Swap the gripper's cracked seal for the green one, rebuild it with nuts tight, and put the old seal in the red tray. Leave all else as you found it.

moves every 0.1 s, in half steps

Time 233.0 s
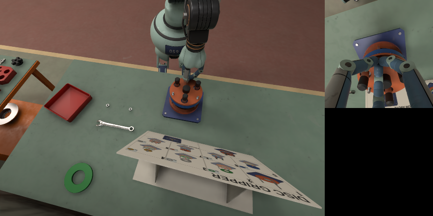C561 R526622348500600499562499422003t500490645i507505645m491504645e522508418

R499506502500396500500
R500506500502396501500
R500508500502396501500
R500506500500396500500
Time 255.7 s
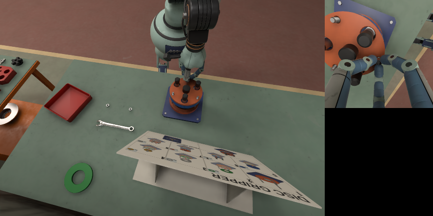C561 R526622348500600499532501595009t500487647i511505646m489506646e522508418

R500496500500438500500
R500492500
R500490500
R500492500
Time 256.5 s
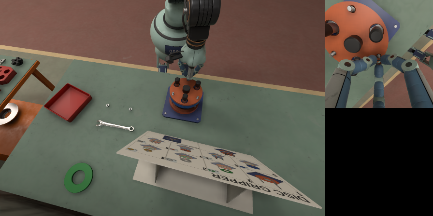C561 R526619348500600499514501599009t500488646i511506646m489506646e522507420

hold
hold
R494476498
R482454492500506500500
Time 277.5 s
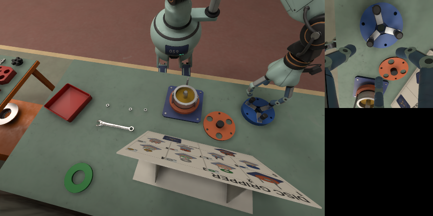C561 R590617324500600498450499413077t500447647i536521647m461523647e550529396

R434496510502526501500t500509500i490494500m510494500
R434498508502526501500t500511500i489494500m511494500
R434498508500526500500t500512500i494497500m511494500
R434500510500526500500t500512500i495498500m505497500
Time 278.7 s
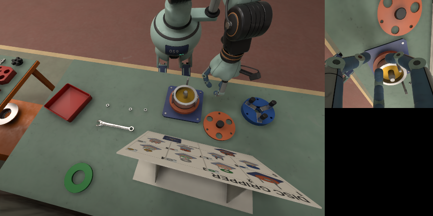C561 R547617331501600499411500455031t500474646i519511645m481511645e530515407

R434500508499524502500
R439500508501522503500
R443500509502516501500
R447500508500510500500
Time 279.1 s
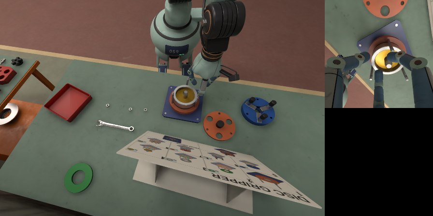C561 R534617332501600499405500469037t500473646i522513646m477513646e525514409

R451502507
R458508506
R465514504
R472516503
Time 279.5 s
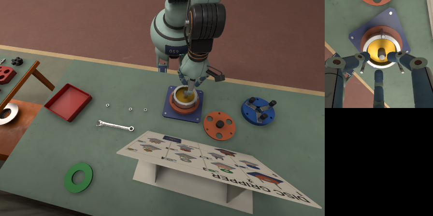C561 R525619334500600499405500470037t500473646i522513646m477513646e522513410

R478520503
R487530502
R496542501
R500546500
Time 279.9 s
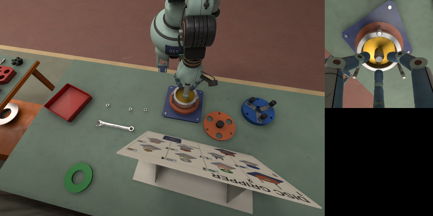C561 R523626334500600499405500470037t500473646i522513646m477513646e521515407

R500544500
R499538502
R499528502
R500514500
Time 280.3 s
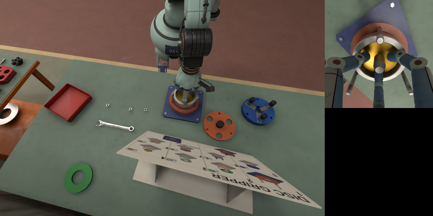C561 R523633334500600499405500470037t500473646i522513646m477513646e521517403

hold
hold
R500500500t500504500i496498500m504498500
hold
Rt500504500i496498500
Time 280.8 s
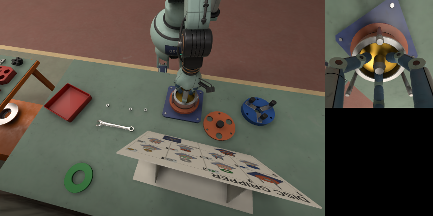C561 R523634334500600499405500470030t500476646i519511647m480511646e521517403

Rt500504500i496497500m504498500
Rt500504500i496497500m504498500
Rt500504500i496497500m504498500
Rt500504500i495498500m504498500
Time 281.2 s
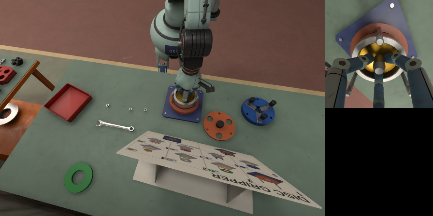C561 R523634334500600499405500470020t500482646i516509647m485509646e521517403

Rt500504500i500500499m504498500
Rt500504500i500500499m504498500
Rt500504498i492495496m506497497
Rt500510495i483490492m513492492
Rt500514492i478487488m518489488
Ri480489488
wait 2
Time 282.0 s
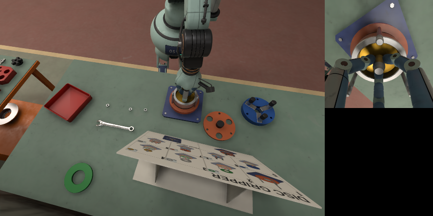C561 R523634334500600499405500470016t500484646i514508646m487507646e521517403

R500488500m518491489
R500476500
R500460500t500514493i480488488m519490488
R500448500
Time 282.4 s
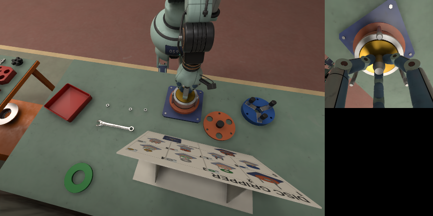C561 R523628334500600499405500470016t500484646i514508646m487507646e521516405

R500440500t500516491i477487485m521489486
R500440500t500518490i475485483m524488484
R500440500t500519489i474485482m525487483
R500448500
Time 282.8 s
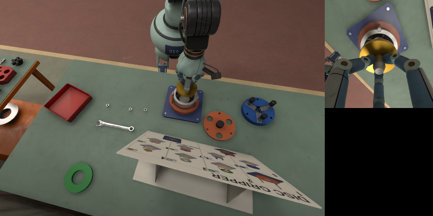C561 R523615334500600499405500470016t500484646i514508646m487507646e521512411

R500468500
R500488500
hold
hold
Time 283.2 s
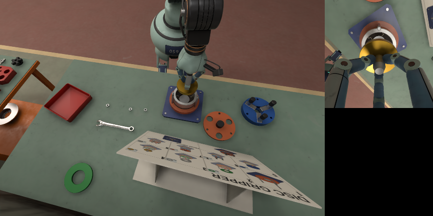C561 R523613334500600499405500470016t500484646i514508646m487508646e521511413

R525498506498500499500
R553496513494500500500
R572496517
R584498519
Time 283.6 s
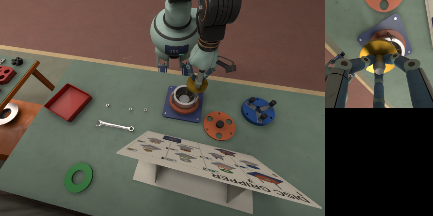C561 R532612336500600496405499470016t500484646i514508646m487508646e524510415

R597498519
R605500521
R608512524
R604528523
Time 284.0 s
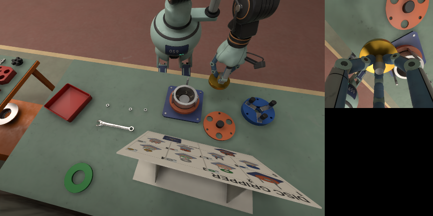C561 R558615341500600496405498470016t500484645i514508646m487508646e530510415

R577560516
R546586508
R520594504
R505588504
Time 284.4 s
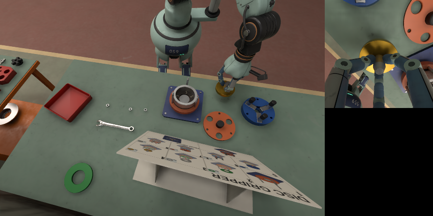C561 R567633343500600496405499470016t500484645i514508646m487508646e537516408

R497572501
R497560501
R498542499
R497530501t500514493i480488488m519490488
